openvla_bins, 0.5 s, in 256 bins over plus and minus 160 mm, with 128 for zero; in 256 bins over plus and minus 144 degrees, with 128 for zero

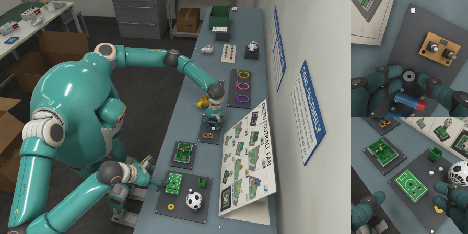R -65 222 883, 55 23 80, 60 55 -57, 68, tips 0 -43 146, 12 42 146, -12 42 146. L 198 50 1202, 6 70 72, -99 13 -5, 20, tips 0 19 145, 12 -18 147, -12 -18 147. Base. Camera 936, -6 -70 -72

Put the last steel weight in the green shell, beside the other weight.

128 128 128 128 128 128 138 128 128 128 128 128 128 128 128 128 128 128 128 128 128 128 8 128 121 128 128 135 128 128 135 128 128 128 128
